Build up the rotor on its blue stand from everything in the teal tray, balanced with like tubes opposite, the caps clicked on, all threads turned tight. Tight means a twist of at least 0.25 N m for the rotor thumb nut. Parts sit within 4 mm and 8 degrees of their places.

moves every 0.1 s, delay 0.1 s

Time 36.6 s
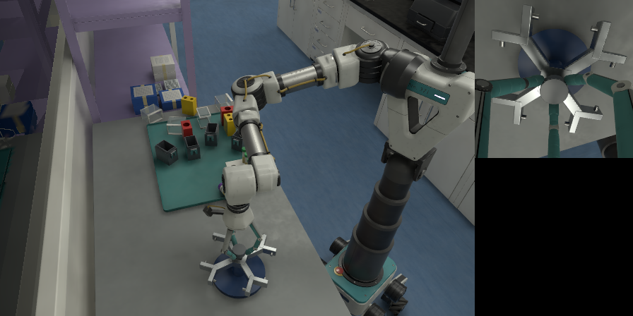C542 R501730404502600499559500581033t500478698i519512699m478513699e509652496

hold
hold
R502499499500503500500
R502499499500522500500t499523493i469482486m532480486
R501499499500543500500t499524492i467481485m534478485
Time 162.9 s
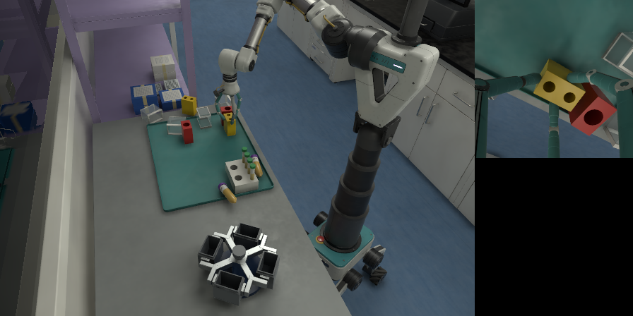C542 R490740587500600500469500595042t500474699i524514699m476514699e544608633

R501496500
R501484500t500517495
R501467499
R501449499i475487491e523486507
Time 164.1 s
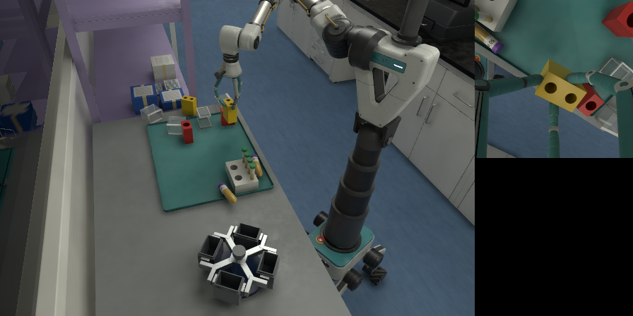C542 R492709566499600501458499591039t500476698i523514699m476514699e548605634

R506490433500489500500t500515496i474488492m526488492
R507491432500488500500
R507492432500488501500
R508494432500489501500
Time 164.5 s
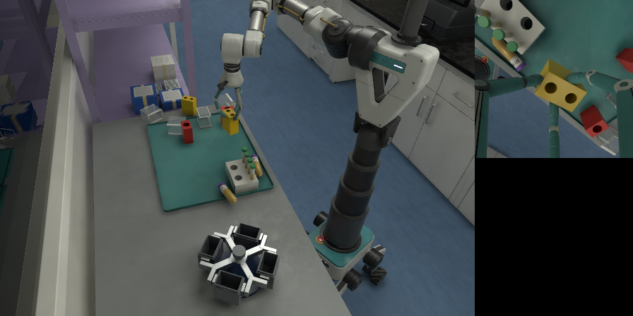C542 R493706543499600501446499584039t500476698i523514699m476514699e531616627

R508496433500489501500
R509497433500489500500
R510498433500489500500i473489491m526489491e459542444
R510498433500489501500e463536440
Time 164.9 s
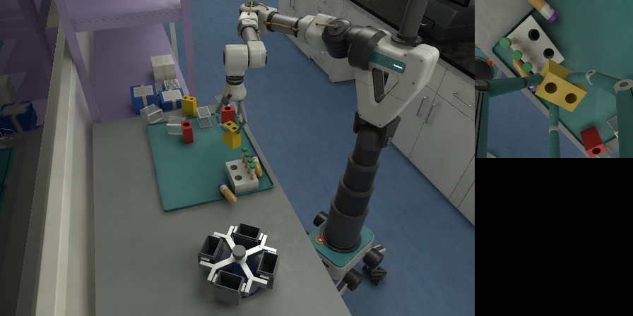C542 R496706519499600501435498576039t500476698i523514699m476514699e514633611

R510498433500489501500
R511498433500489501500
R512498433500489501500
R513498433500489501500
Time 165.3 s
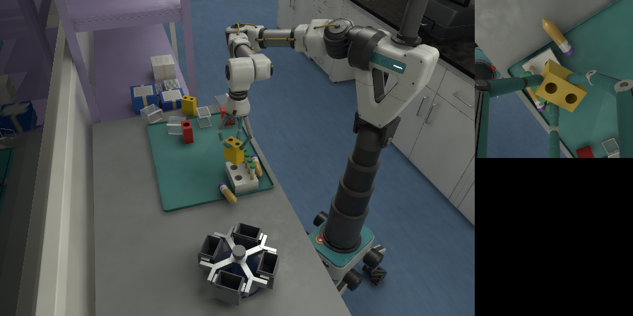C542 R499705496498600501426498567039t500477698i523515699m476514699e501646588

R513498434500489501500m527489491
R513498434500489501500e488503435
R513499434500489501500e491496436
R513498434500489501500e492483438
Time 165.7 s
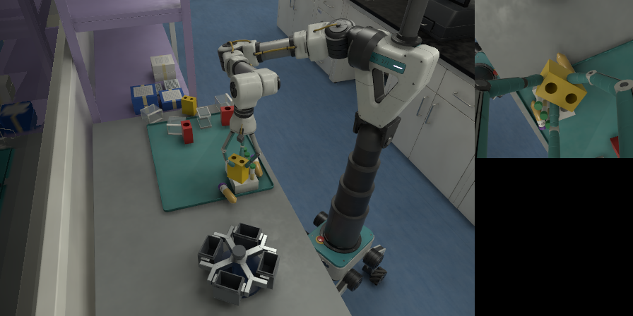C542 R503706473497600502417497556039t500477698i523515699m476515699e495653563

R514498434500488501500e497487438
R515498434500488501500e502492437
R515498434499489501500t500514496i472489490m528490491e507498438
R516498435499489501500e511499438
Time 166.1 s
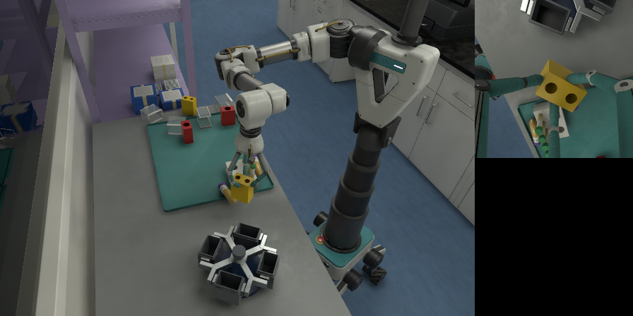C542 R507706450496600502410496544039t500477698i523515699m476515699e494648540

R515498438499489501500i473490491e513497443
R513498447500491501500m526490491
R510498460500493501500
R507498477
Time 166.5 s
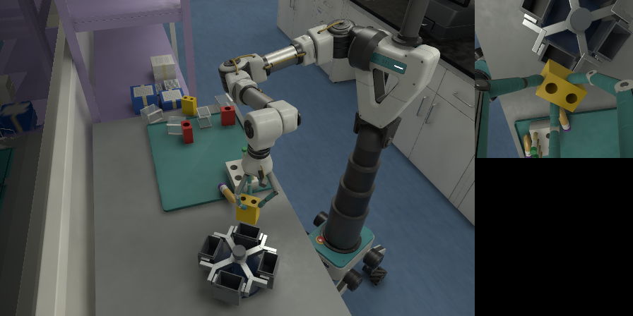C542 R512706429496600502406495533040t500477698i523515699m477515699e499647518

Rt500513497m528490491
hold
hold
hold
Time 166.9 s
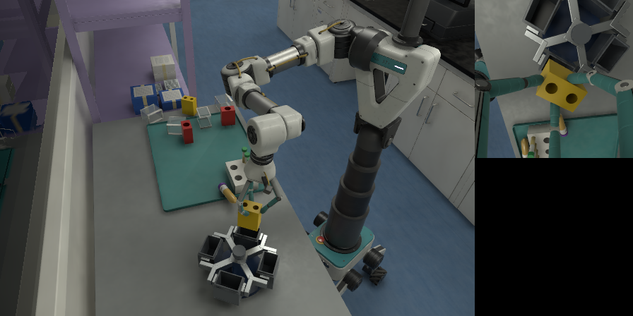C542 R513705425495600502405495531040t500477698i523515699m477516699e501647513

hold
hold
R502498501
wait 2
Rt500511497i472491491m527490491
hold
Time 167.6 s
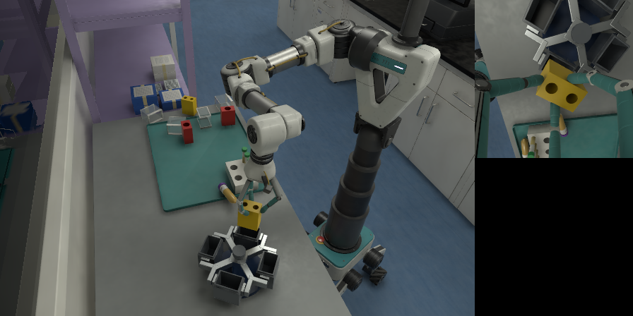C542 R513705425495600502405495531040t500477698i523515699m477516699e500647513

hold
R501511499
R499522499500500499500
R499531499
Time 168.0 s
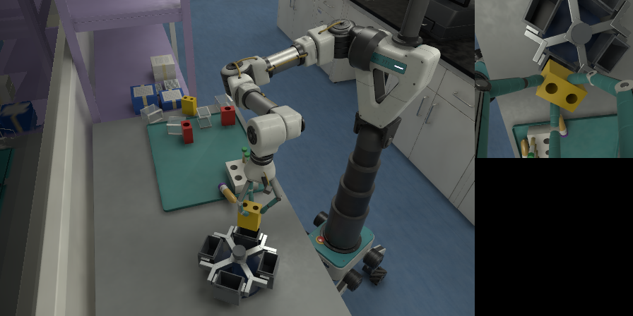C542 R513707425495600502405495531040t500477698i523516699m476515699e500647513

R499532499
R501538500
R502543500e504519505
R502541501
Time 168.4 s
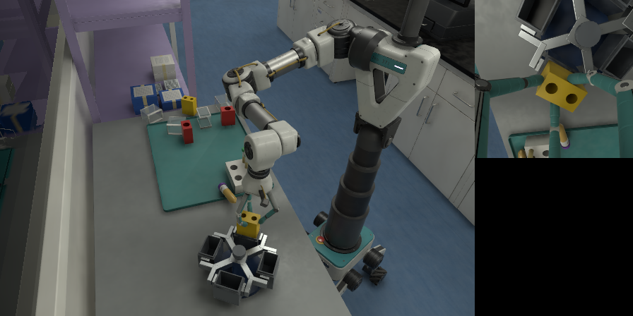C542 R512720425497600502405496531040t500477698i523516699m476516699e502654514

R501533500
R501519500
hold
Rt500510498m528491491
